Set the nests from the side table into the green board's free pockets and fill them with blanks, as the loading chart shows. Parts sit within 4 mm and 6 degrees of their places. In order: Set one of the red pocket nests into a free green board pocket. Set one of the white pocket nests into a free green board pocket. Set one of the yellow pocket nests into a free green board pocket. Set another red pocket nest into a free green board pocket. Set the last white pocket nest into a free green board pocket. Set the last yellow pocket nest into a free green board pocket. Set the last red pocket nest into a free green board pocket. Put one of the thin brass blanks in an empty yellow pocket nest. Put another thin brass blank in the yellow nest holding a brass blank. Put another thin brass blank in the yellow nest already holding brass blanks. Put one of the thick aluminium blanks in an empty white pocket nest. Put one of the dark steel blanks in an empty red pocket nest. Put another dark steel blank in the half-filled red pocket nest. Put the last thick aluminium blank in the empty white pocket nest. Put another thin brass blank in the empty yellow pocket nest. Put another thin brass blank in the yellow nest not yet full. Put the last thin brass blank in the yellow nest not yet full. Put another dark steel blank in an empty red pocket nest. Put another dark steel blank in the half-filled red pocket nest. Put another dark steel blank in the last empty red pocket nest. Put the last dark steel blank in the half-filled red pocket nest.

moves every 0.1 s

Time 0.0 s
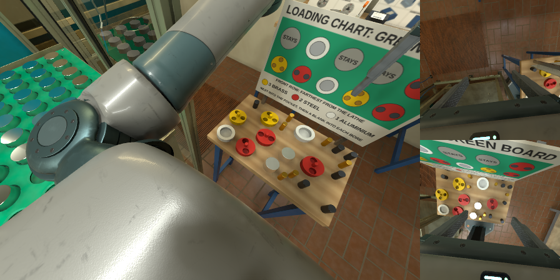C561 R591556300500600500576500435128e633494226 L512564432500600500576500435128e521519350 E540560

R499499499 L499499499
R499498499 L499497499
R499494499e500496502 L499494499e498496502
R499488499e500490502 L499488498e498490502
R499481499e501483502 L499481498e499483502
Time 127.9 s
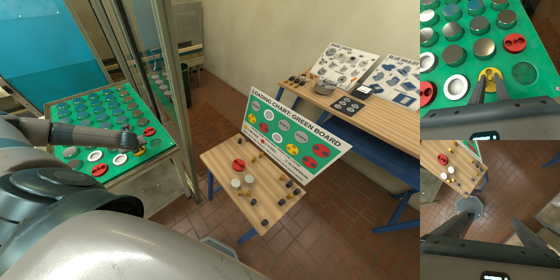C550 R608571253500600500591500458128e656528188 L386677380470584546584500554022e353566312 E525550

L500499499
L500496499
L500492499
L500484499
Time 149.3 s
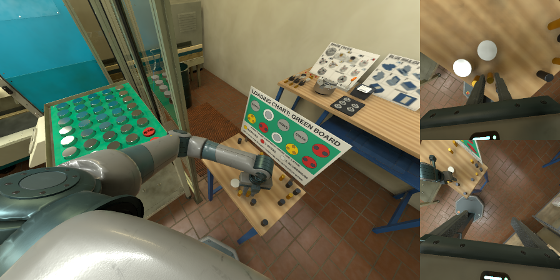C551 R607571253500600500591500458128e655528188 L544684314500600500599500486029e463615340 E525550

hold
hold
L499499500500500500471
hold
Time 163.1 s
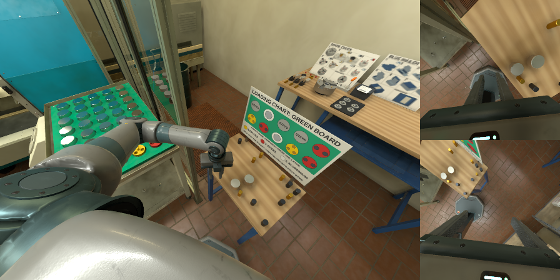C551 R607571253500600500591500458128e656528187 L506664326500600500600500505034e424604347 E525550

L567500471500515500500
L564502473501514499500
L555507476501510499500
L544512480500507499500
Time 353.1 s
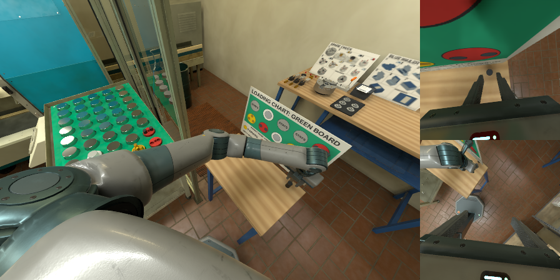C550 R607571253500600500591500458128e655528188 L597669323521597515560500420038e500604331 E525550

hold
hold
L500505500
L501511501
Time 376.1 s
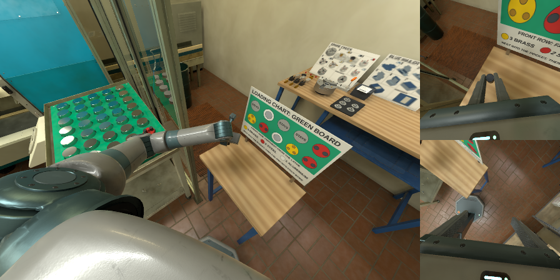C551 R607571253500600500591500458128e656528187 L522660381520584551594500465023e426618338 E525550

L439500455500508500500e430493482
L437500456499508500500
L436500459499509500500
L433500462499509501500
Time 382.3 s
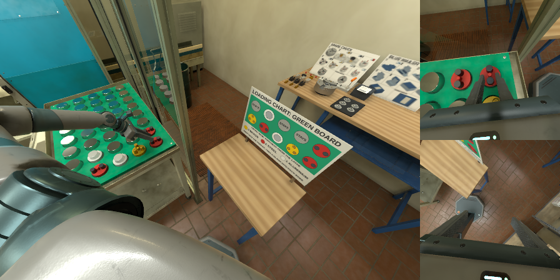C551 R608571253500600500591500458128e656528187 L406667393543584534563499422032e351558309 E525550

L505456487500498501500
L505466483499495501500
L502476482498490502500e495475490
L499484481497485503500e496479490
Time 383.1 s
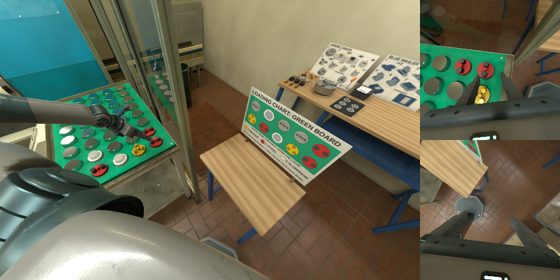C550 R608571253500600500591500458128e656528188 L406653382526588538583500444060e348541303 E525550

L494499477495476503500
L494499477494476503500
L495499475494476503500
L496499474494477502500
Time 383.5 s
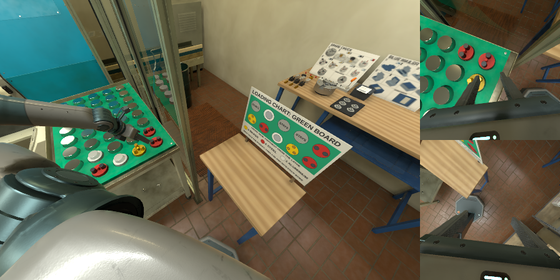C550 R608571253500600500591500458128e656528188 L404653375513592538595500468060e347539302 E525550

L497499472494477502500
L497499470494477501500
L498500468493476501500
L500500467493477500500
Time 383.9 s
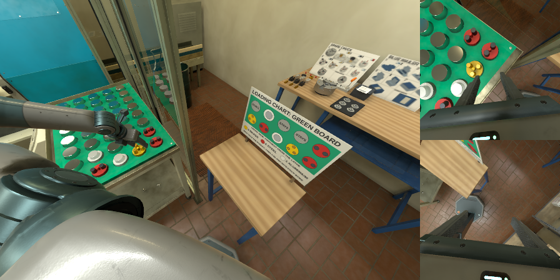C550 R608571253500600500591500458128e656528188 L404653365502594534600500494060e347539301 E525550

L502500466493477500500
L504500466494479500500
L506500468495483500500
L507500471496488499500
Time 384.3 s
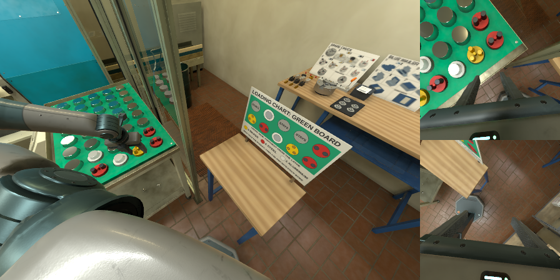C550 R608571253500600500591500458128e656528188 L405653356496596528599500514060e347540302 E525550

L507499477
L505499483
L503499490499499500500
hold
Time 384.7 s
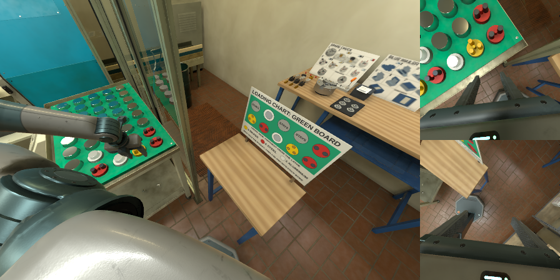C550 R608571253500600500591500458128e656528188 L406653350495597525598500520060e347540302 E525550

hold
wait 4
L501500498
hold
hold
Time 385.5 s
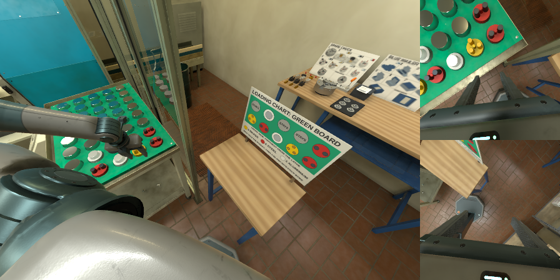C550 R608571253500600500591500458128e656528188 L407653350495597525598500520060e347540302 E525550

hold
hold
hold
hold
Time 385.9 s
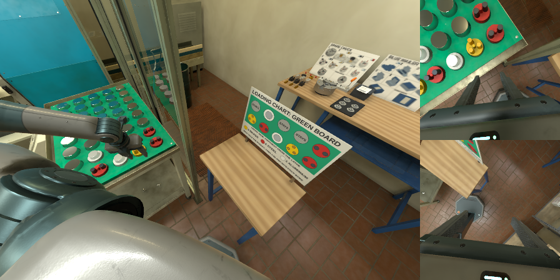C550 R608571253500600500591500458128e656528188 L407653350495597525598500520060e347540302 E525550

hold
hold
hold
hold
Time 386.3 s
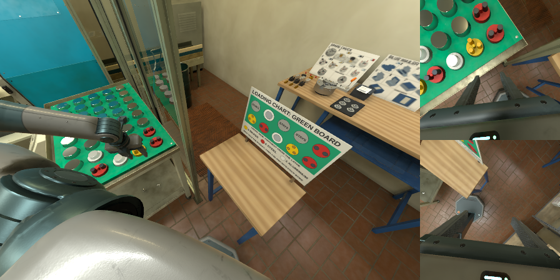C550 R608571253500600500591500458128e656528188 L407653350495597525598500520060e347540302 E525550

done
